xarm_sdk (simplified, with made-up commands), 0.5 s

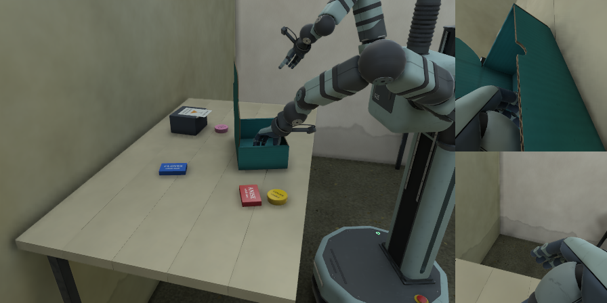R 384 -358 220, 55 -26 -80, -50 -86 -7, 81, tips 13 -10 103, 18 89 104, 3 90 105, -11 90 102. L 510 52 22, 20 7 -98, -43 90 -3, 44, tips 12 -12 104, 18 -69 105, 3 -70 105, -10 -70 102. Base. Camera 657 1011 525, -2 -89 -45, -100 3 -2
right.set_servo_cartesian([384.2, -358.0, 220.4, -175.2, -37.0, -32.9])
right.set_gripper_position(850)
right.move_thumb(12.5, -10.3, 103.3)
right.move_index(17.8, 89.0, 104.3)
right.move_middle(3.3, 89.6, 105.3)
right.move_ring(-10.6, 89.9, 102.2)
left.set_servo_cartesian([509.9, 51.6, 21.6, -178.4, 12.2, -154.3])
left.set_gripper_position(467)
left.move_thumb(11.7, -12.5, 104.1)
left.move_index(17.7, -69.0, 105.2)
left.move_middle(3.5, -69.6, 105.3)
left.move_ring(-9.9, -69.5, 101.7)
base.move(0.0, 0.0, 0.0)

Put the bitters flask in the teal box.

right.set_servo_cartesian([384.1, -358.1, 220.4, -175.2, -37.0, -32.9])
left.set_servo_cartesian([510.0, 51.6, 21.1, -178.3, 12.2, -154.2])
left.set_gripper_position(505)
left.move_thumb(11.7, -10.5, 103.7)
left.move_index(17.5, -71.2, 105.2)
left.move_middle(3.5, -72.0, 105.3)
left.move_ring(-10.5, -71.1, 102.3)
